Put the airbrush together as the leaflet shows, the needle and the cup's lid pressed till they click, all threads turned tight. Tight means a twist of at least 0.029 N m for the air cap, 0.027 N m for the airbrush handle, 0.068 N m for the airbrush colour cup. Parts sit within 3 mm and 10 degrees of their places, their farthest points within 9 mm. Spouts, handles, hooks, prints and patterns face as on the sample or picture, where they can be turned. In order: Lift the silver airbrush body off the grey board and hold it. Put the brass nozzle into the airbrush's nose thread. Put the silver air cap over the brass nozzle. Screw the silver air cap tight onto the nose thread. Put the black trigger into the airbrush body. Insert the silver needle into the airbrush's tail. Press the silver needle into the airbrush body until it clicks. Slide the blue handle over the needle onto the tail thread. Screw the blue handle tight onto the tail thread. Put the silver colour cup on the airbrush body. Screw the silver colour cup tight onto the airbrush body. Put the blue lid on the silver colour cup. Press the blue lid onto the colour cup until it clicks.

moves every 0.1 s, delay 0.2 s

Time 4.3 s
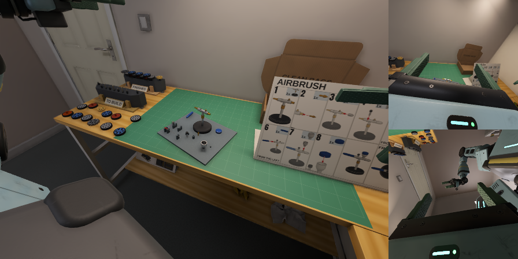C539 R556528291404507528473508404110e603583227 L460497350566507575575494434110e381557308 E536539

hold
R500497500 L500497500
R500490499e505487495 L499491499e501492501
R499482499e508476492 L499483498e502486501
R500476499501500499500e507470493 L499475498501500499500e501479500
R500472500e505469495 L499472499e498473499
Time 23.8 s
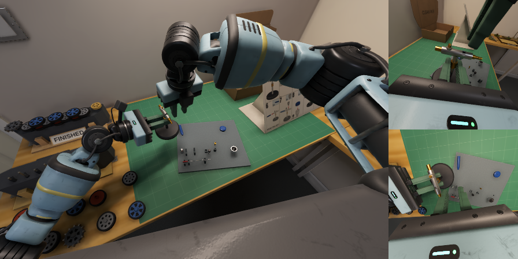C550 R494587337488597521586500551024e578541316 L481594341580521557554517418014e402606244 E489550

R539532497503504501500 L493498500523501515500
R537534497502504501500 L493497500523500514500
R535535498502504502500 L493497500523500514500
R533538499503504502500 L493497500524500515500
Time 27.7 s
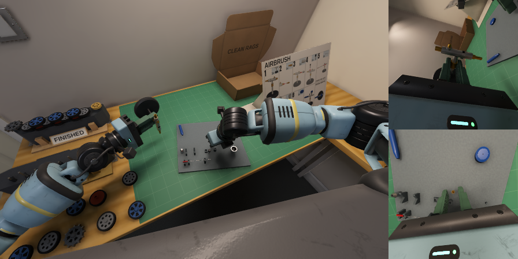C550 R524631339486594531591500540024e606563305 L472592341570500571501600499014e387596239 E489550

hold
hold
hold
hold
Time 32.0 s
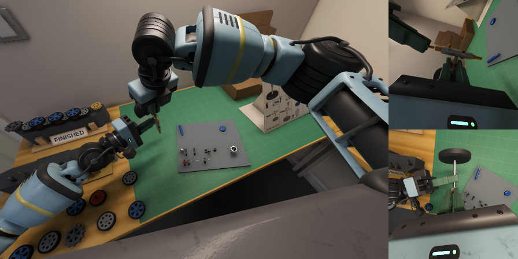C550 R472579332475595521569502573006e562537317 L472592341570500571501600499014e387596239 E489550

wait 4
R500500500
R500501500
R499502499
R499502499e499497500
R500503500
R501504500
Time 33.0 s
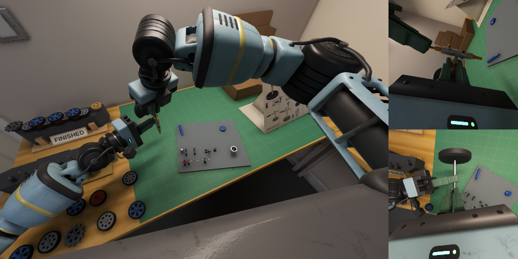C550 R471579332475595521568502573006e562538317 L472592341570500571501600499014e387596239 E489550

R501505500
R500504500
R500503500
R500502499
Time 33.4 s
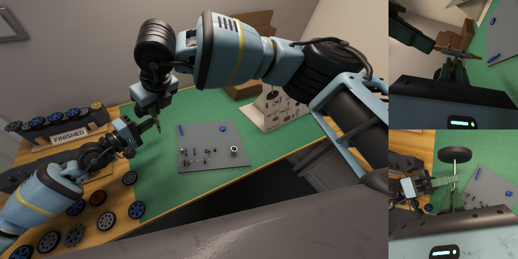C550 R472581332475595521568502573006e562538317 L472592341570500571501600499014e387597239 E489550

hold
hold
hold
R500500500500500500515
hold
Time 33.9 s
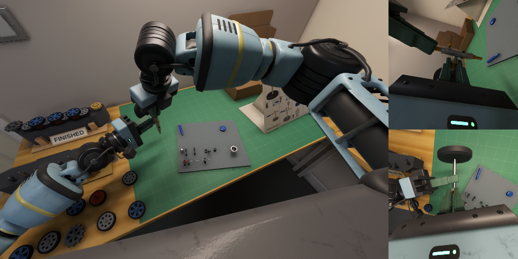C550 R472581332475595521568502573006e562538317 L472592341570500571501600499014e387596239 E489550

hold
hold
R501497499
R502494498
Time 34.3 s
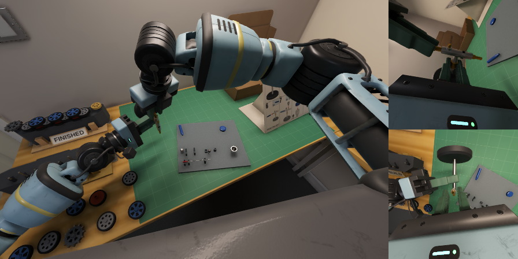C550 R472582332475595521569502573021e562538317 L472591341570500571501600499014e387596239 E489550

R505489497499503500500
R509487496498507500500
R514491496495515501509 L500498499
R519502497492525502500 L498498499
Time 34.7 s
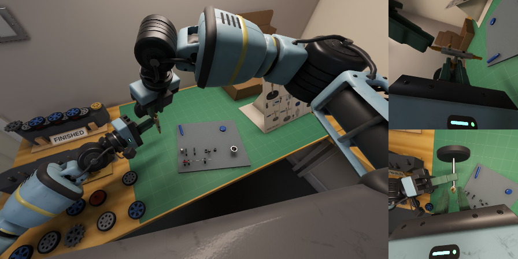C550 R473578331476595521571503571021e563537317 L472591341570500571501600499014e387596239 E489550

R520514498490533503500 L496498499
R519524499488538503500 L493498498e495497497
R515529500488539502500 L491498497e497501494
R512530499489540501500 L491497497e499504492
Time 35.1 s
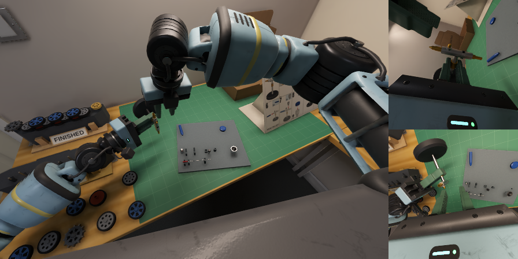C550 R481581330480597517593512535030e568537317 L470592341570500571501600499014e386595239 E489550

R510531499490541501500 L490496498502500500500e501505491
R509532499491541500500 L490497497502500501500
R507533500492541500500 L490498497
R505532499493541499500 L491498497502500500500
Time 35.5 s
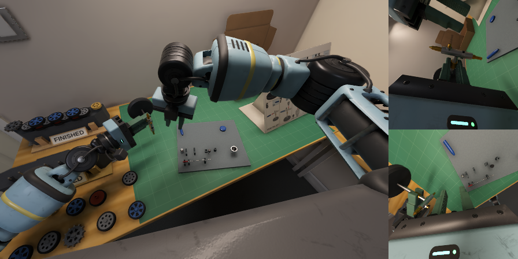C550 R486595330487599511595515473030e570545317 L466591340570500571501600499014e385596236 E489550

R505532499493542499500 L491498498502500500500
R504532499494542498500 L490498498
R503532499494539497500 L490498497
R502529498495536497500 L490498497
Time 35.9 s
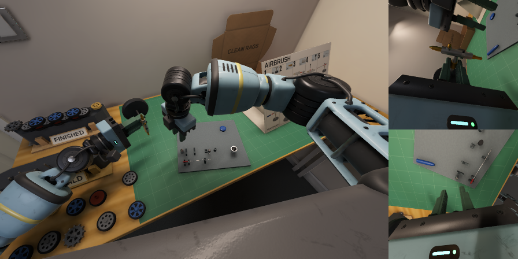C550 R489611330495600505554507416030e568555316 L461591338570499571501600500014e385598231 E489550

R502524499497528498500 L491498498
R501517499499518499500 L491498498502500500500
R501511499500509499500 L493497498
R501506500 L495498498
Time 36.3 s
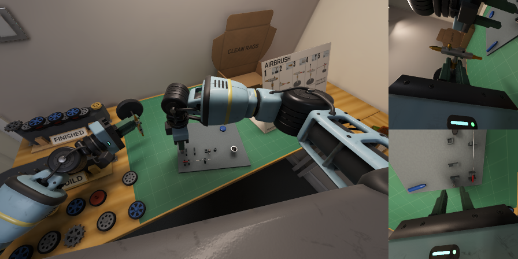C550 R489622330499600500514500401030e566562315 L456591338570499571501600501014e385599228 E489550

R500503500 L497498499
hold
hold
hold
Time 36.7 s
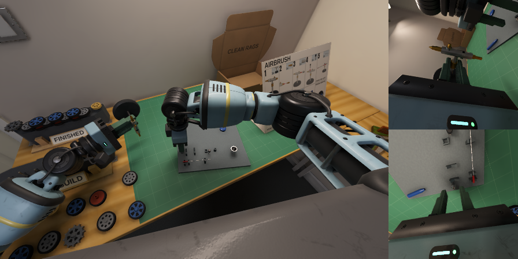C550 R489623330500600500512500401030e566563315 L454591337570499571501600501014e385600227 E489550

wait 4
L500499500
hold
hold
hold
R500502500
R500505499
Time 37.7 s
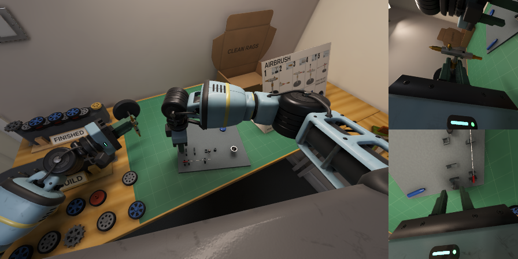C550 R489623330500600500512500401030e566563315 L454591337570499571501600501014e386600227 E489550

R500509499
R500512499
R500514499
R500513499
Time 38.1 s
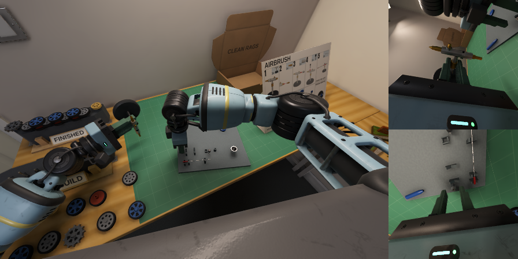C550 R489627330500600500512500401030e565565314 L454591337570499571501600501014e386600227 E489550

R500510500
R500507500
hold
hold
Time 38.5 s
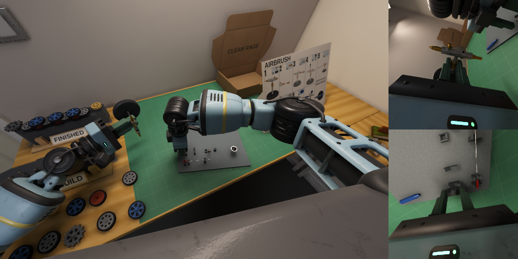C550 R489632330500600500512500401030e565567313 L454591337570499571501600501014e386600227 E489550

R500500500500500500480
hold
R500500499
hold
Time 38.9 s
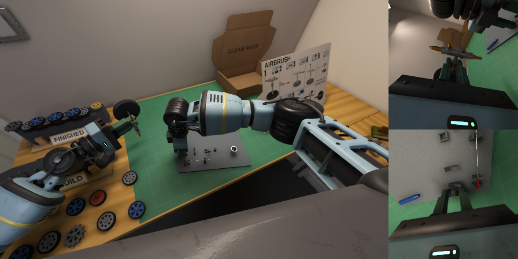C550 R489632330500600500512500401018e565567313 L454591337570499571501600501014e386600227 E489550

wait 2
R500495500
R500490500
R500483500500497500500
R500476500500492500500
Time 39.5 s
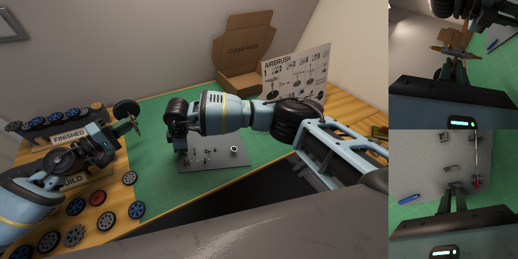C550 R489631330500600500512500401012e565566314 L454591337570499571501600501014e386600227 E489550

R499471500500483500500 L502498500
R497469500499473500500 L503498500
R496468501499465500500 L505498501
R494467501500461501500 L508498501
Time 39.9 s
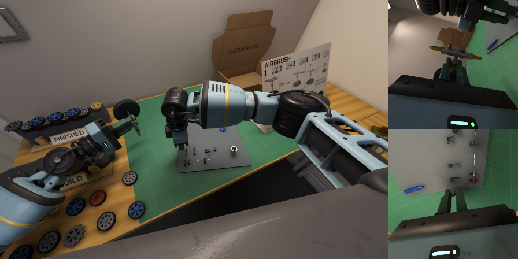C550 R489620330500600500531500405012e565560315 L455591337570499571501600501014e386600227 E489550

R493468500500459501500 L509498501
R492468500500459500500 L509497501
R492468501500459500500 L509497502
R492468501500459500500 L510498502
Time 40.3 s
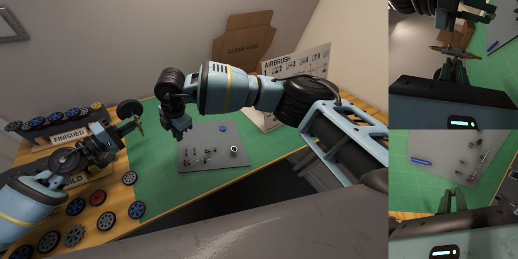C550 R486606330499600500579500439012e563551317 L458591338570499571501600501014e386600229 E489550

R491469501500459500500 L510498502
R490468501500458500500 L510498501
R490469501500458500500 L509498501
R489469501501459501500 L509498501
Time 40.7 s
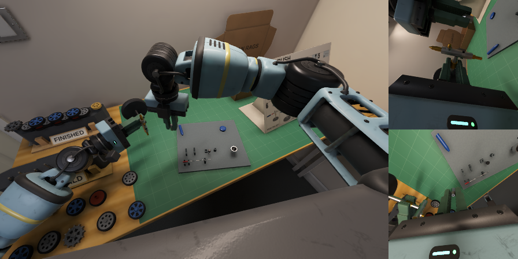C550 R482592331500600500600500497012e558543317 L462591339570499571501600501014e386599232 E489550

R488469501501459501500 L510498501
R487471501500459500500 L510497501
R486476502500462500500 L509497501e495490510
R486483501501468500500 L509498501e495490510
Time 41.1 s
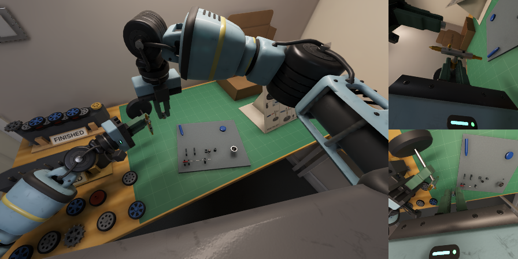C550 R477578331499600500583501556012e552536315 L466591340570499571501600501014e386597235 E489550

R490493501501478500500 L509498502e500496507
R494500501500488500500 L509498501501500501500e504502505
R498503500500495500500 L507498501e506505502
R500503500 L504498500e506507499
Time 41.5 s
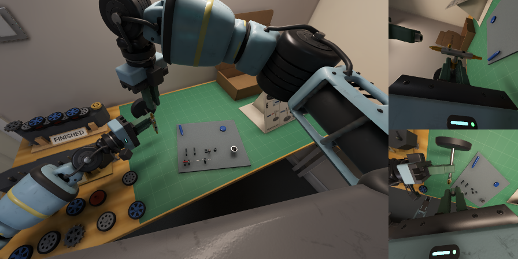C550 R472573332499600500553500585012e546533314 L470591341570499571501600501014e386595239 E489550

L502497500e504504499
R500501499500500500500 Le501502500
hold
hold
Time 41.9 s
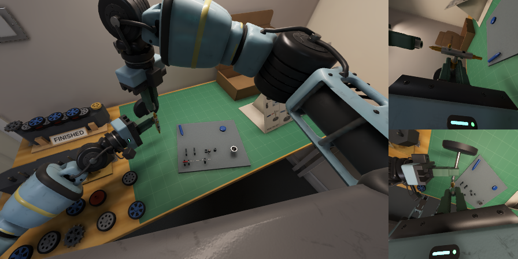C550 R472574332499600500551500586012e546534314 L471591341570499571500600500014e387597239 E489550

hold
hold
hold
R500502500
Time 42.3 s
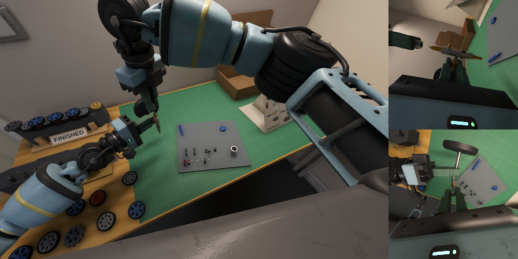C550 R472573332499600500550500586012e546534314 L471591341570499571500600501014e388597239 E489550

R500504500
R500506500
R500507500
R500508500
R500508500
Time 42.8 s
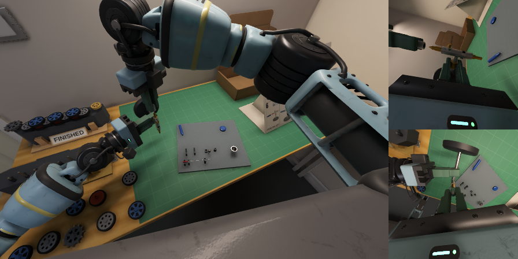C550 R472576332499600500550500586012e546535314 L471591341570499571500600500014e387597239 E489550

R500506500
R500504499
hold
hold
